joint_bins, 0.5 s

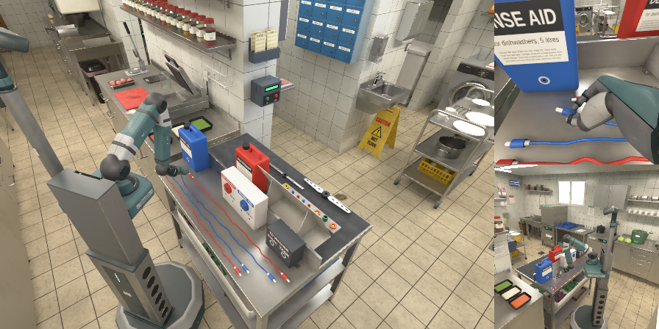R joints 6 56 140 -59 65, 468 -5 55, 43 50 -75, 58 -79 -20, 4, tips 16 32 124, 16 58 125, 7 45 62. Torso joints 812. Base. Camera -549 -802 1138, 72 26 -64, 34 -94 1

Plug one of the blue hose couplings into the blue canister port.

120 124 122 149 203 0 128 128 128 128 128 128 128 128 128 128 128 128 128
